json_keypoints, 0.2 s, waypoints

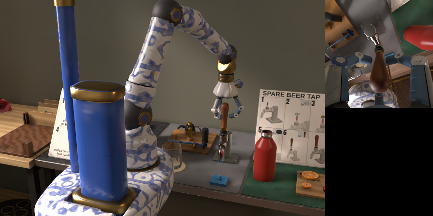R 414 -213 210, 0 0 -100, -82 -57 0, 34, tips 0 -25 132, 22 13 132, -21 13 133. Base. Camera -1066 -548 786, 87 35 -34, 37 -93 -1
{"arm": {"points": [414.5, -212.9, 329.8, 436.1, -197.5, 209.6, 391.7, -228.2, 209.9], "thumb": [0.0, -24.9, 131.9], "index": [21.6, 12.7, 132.0], "middle": [-21.0, 13.3, 132.6]}, "base": [0.0, 0.0, 0.000]}

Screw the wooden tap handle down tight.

{"arm": {"points": [414.5, -212.7, 329.4, 426.9, -189.0, 209.3, 401.0, -236.9, 209.5], "thumb": [0.0, -25.2, 132.0], "index": [22.0, 12.8, 132.0], "middle": [-21.2, 13.7, 132.8]}, "base": [0.0, 0.1, 0.000]}
